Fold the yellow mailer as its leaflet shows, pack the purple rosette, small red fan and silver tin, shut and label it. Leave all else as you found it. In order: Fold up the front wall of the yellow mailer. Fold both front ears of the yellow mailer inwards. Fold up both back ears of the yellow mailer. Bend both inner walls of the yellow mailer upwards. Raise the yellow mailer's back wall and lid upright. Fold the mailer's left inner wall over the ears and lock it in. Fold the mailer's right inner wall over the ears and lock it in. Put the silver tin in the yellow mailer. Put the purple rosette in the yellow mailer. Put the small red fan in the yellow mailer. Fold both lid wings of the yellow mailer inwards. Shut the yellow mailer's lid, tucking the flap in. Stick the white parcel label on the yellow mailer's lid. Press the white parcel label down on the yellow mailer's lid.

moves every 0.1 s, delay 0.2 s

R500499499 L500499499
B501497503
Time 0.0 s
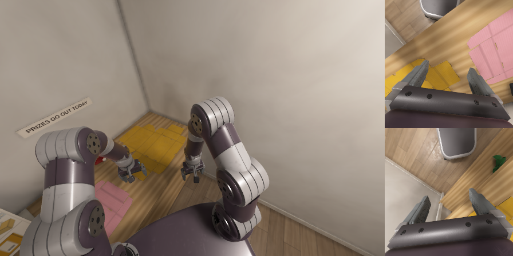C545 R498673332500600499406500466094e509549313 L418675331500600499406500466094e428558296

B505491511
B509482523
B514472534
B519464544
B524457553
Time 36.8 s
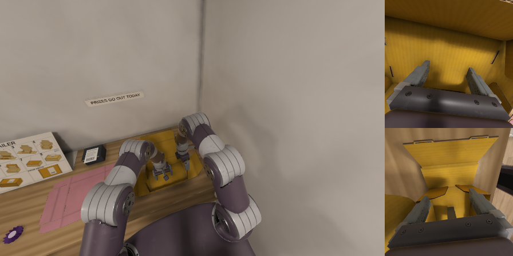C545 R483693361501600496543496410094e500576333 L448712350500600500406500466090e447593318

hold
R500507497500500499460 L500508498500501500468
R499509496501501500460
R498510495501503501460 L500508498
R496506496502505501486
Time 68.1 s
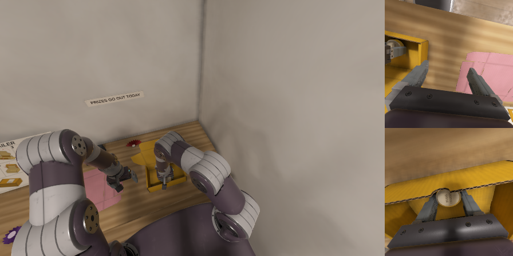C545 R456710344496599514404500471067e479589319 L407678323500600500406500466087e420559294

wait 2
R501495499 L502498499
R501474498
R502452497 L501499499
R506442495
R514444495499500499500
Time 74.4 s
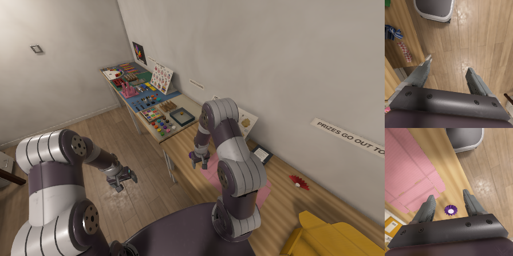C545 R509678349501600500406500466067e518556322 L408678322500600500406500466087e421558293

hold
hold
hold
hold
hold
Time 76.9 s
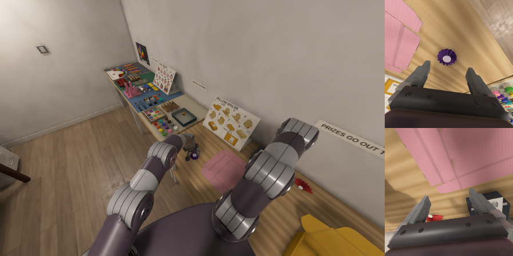C545 R617687337515599494462511592094e580574314 L501692386511596527408500538087e472601315

R564503491504525494500
R564504491504525494500
R564504492505525494500
R563504492505524494500
R557504492505522494500
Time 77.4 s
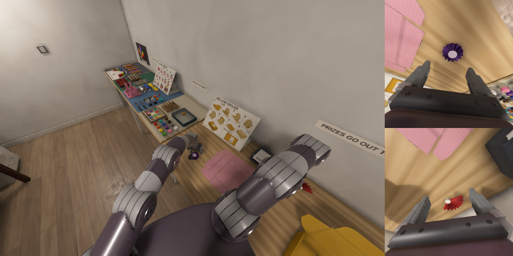C545 R651690333520598492508507599094e595591311 L502692387512595529408500540087e472601315

R536502494503515495500
R514500497
R503498499
hold
hold
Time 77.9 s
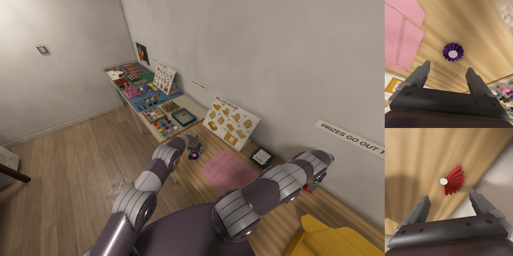C545 R671692330524597491534501594094e600606309 L502692387512595529408500539087e471601315

hold
hold
R499498498500501500500
R498498498 L498499498
R497498498
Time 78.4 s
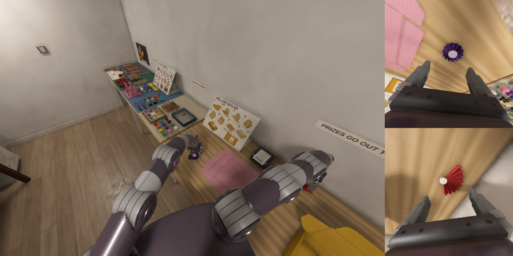C545 R671692330524597491534500594094e600606309 L502692387512595529408500539087e472601315

hold
hold
hold
R502518505500499498500 L498518505502499499500
R504537510499498495500 L496537512504498498500
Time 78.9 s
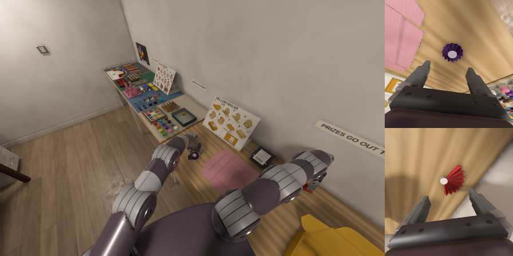C545 R671692330524597491535500594094e600605309 L502692387512595529408500539087e472601315

R502542508499498496500 L496542510504498499500
R500534504 L498535505503499499500
R499523500 L499523500
R499512498500500499500 L499512498
R499504498 L499504498
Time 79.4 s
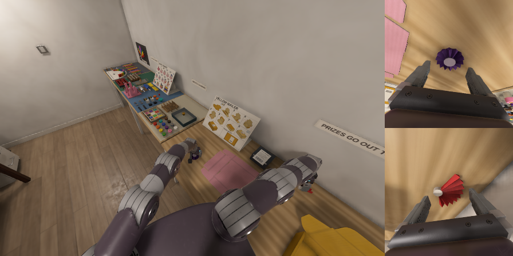C545 R672707333528595490533500594094e599623310 L501708390513594533407500537087e471618316

hold
hold
L499499499
hold
hold
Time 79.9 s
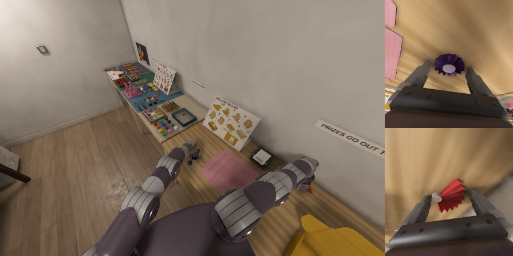C545 R672711334529595490533500594094e599629310 L501711391513593533407500537087e471622316

hold
R497498498
hold
hold
hold
R497498497500500500497 L499499498500500500497
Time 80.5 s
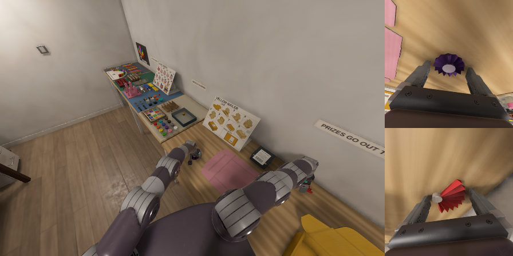C545 R672711334529595490533500594094e599628310 L501711391513593533407500537087e471622316

R497498496 L499499497
R497498496500500500497 L499499497500500500497
hold
R498499498500500500497 L500498498500500500497
hold
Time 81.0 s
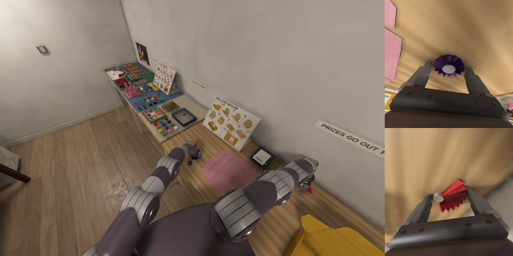C545 R672711333529595490533500594088e599626310 L501712390513593533407500537081e471621316

R498498499501500500497 L499499499500500500497
L499499499
R498498498500500500497 L499498499500500500497
hold
R499498499500500500497 L499499498501500500497
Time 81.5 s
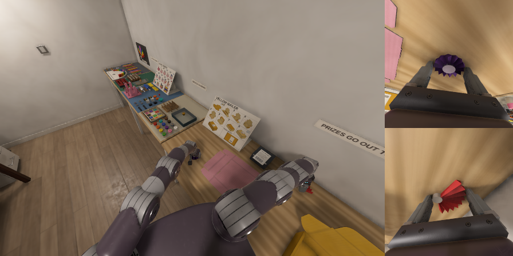C545 R672711333529595490533500594079e599626310 L501711390513593533407500537072e471622316

hold
L500499498500500500500
R498499498 L500499498500500500497
hold
hold
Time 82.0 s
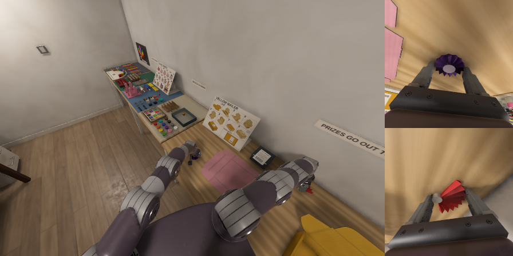C545 R672711333529595490533500594079e599626310 L501711390513593534407500537068e471621316

L499499499500500500497
hold
hold
hold
R499471498 L499473498
R496445499500499500500 L497448497
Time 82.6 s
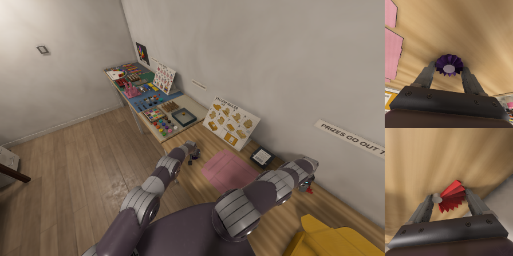C545 R672711333529595490533500594079e599626310 L501711391513593534407499537065e471621316

R484440500498492501500 L489441491499498499500
R466453500496484503500 L477452482496495499500
R449471501494476505500 L463469473494492499500
R438487502492470507500 L452485466493491499500
R433495503491467507500 L447492462493490499500
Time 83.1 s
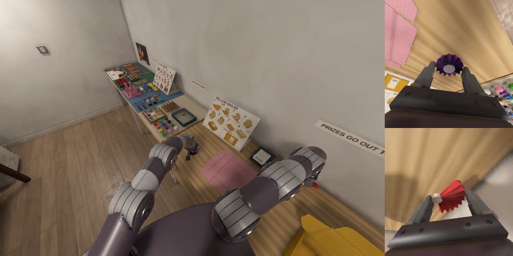C545 R662689334529595491517504598079e594592311 L495689386513594532406502533065e466591315

R432496504492466507500 L447493461493489500500
R431497503493466507500 L447493461493488500500
R432496503493466507500 L447493461493488500500
R432496503493466507500 L446493461493488500500
R432496504494465507500 L446494461493489500500
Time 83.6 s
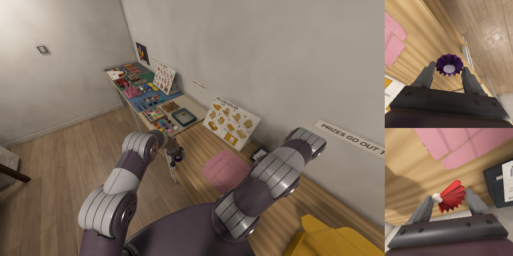C545 R628687336523597493457516589079e579574314 L468685367509597523401506513065e452574309

R431496504495465507500 L446494461493489501500
R431496504495466506500 L447493461493488501500
R432495505495466506500 L447493461493488501500
R432495506496465506500 L447493461493488502500
R432494507497465506500 L446494460493488502500
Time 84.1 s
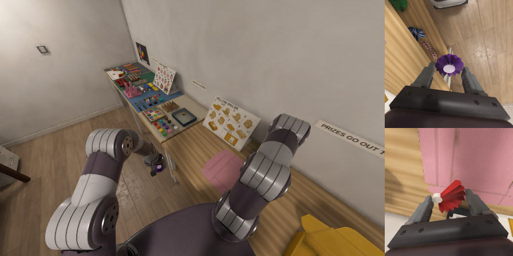C545 R593685339516599495412517544079e562565318 L440682347505599513401506491065e437564302

R433494507497465506500 L447494461494488502500
R433494507497465506500 L447493461494489502500
R432494507498465506500 L450494463494489502500
R432494506498465505500e479494505 L468496476496493502500e482494494
R433494507499465505500 L488498490
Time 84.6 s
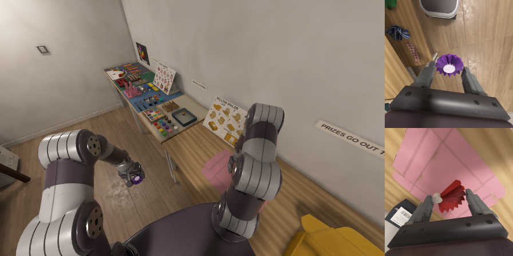C545 R558682344510599497402509480079e543558324 L412678327502600503404502470065e421559294

R432494508499465505500
R433494507500465505500
R432494507500464505500
R436494507500467505500
R459496503500479504500
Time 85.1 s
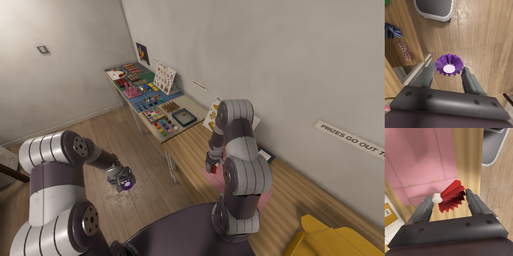C545 R523679348504600499433502425079e522557324 L407679323500600500406500467065e420559294

R485498500
hold
hold
hold
hold
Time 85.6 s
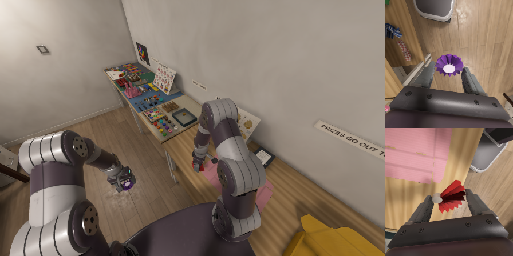C545 R509678350500600500454500411079e517557324 L407679323500600500406500467065e420559294

R500499500 L500500500
R501500501
R502500500
hold
hold
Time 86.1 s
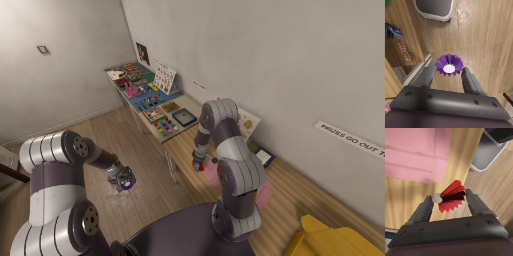C545 R509678351500600500454500411079e517557324 L407679323500600500406500467065e420559294

hold
hold
B499500498
B497499495
B496499493
B495499491
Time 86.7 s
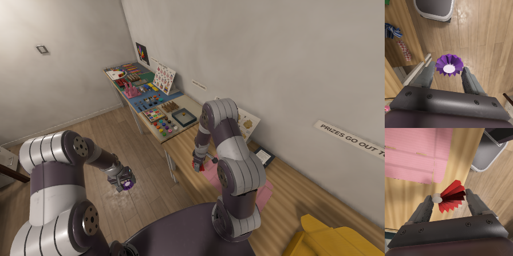C545 R509678350500600500454500411079e517557324 L407679323500600500406500467065e420559294

B494499489
B493498487
B492498486
B492498485
B491498484
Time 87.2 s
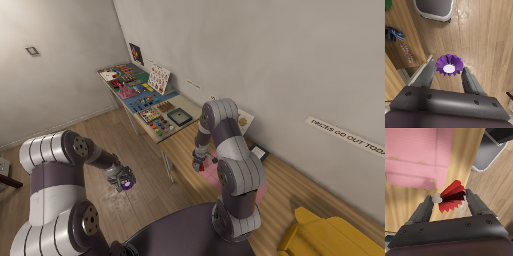C545 R509678350500600500454500411079e516557325 L407679323500600500406500467065e420559294

B491498483
B491498483
B491498483
L500499500 B491498483
B491498484
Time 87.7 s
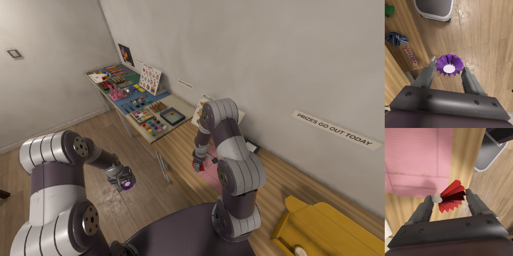C545 R509678350500600500454500411079e517557324 L407679323500600500406500467065e420559294

B492498486
B493498488
B494499490
B495499491
B497499494
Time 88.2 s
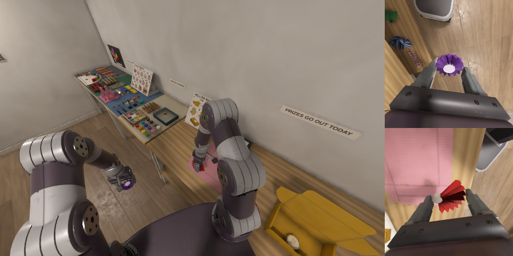C545 R509678351500600500454500411079e517557324 L407679324500600500406500467065e420559294

B498499496
hold
B499500498
B499500497
R500499499 B497499494
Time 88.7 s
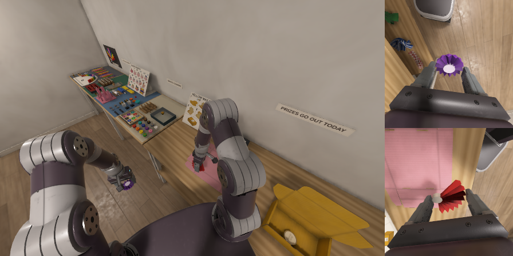C545 R509678351500600500454500411079e517557324 L407679324500600500406500467065e420559294

B495499492
B494499489
B493498487
B492498486
B492498485
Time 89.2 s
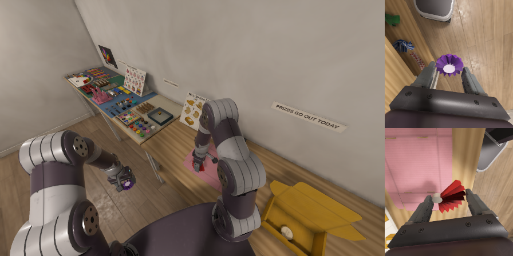C545 R509678351500600500454500411079e517557324 L407679323500600500406500467065e420559294

B491498484
B491498483
B491498483
B491498483
B491498484
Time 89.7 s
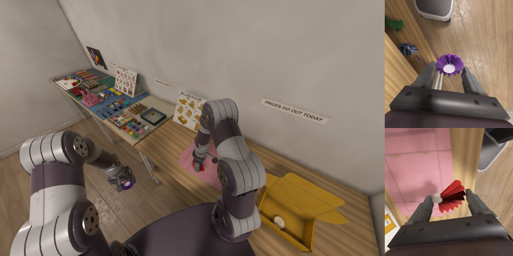C545 R509678351500600500454500411079e517557324 L407679323500600500406500467065e420559294

B491498485
B492498486
B493498487
B495499489
B496499491
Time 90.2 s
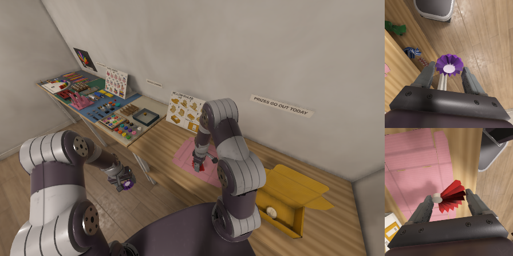C545 R509678351500600500454500411079e517557325 L407679324500600500406500467065e420559294

B497499494
B497499496
hold
B499500498
B499500497
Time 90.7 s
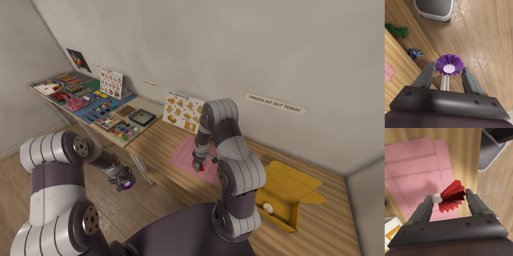C545 R509678351500600500454500411079e517557324 L407679324500600500406500467065e420559294

B497499494
B495499492
B494499489
B493498487
B492498486
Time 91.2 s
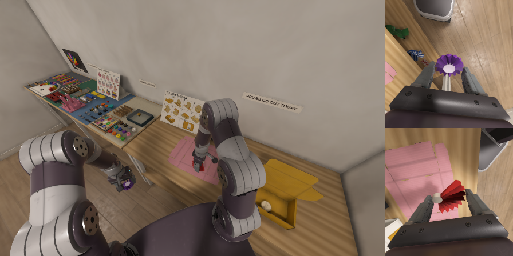C545 R509678350500600500454500411079e517557324 L407679323500600500406500467065e420559294

B491498485
B491498484
B491498483
B491498483
B491498483
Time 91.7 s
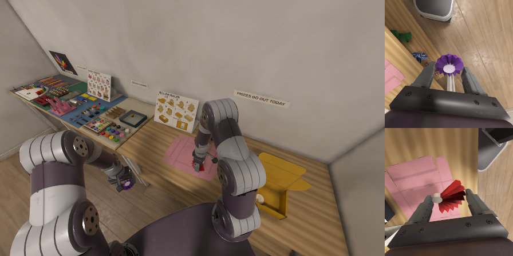C545 R509678351500600500454500411079e517557324 L407679323500600500406500467065e420559294

B491498484
B492498485
B493498486
B493498487
B494499490
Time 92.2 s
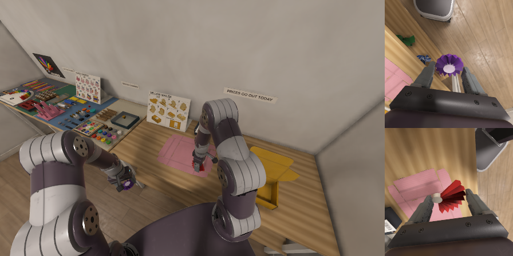C545 R509678351500600500454500411079e517557325 L407679324500600500406500467065e420559294

B496499492
B497499494
hold
B499500499
B499500497
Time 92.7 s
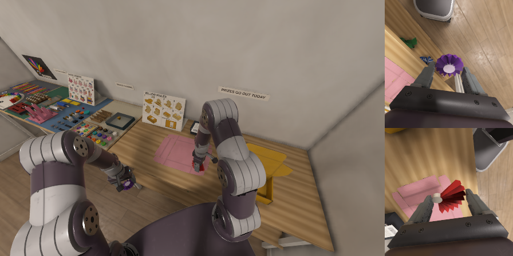C545 R509678351500600500454500411079e517557324 L407679324500600500406500467065e420559294

B497499494
B495499491
B493499488
B492498486
B492498485
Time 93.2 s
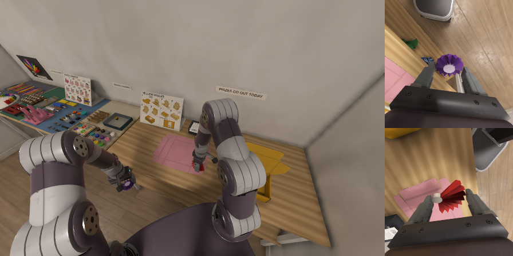C545 R509678350500600500454500411079e517557324 L407679323500600500406500467065e420559293

B491498484
B491498484
B492498485
B493498486
B494498488
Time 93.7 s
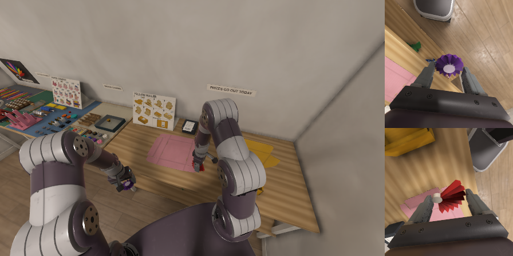C545 R509678351500600500454500411079e517557324 L407679324500600500406500467065e420559294

B495499491
B497500495
B499499497
B500496493
B500491482
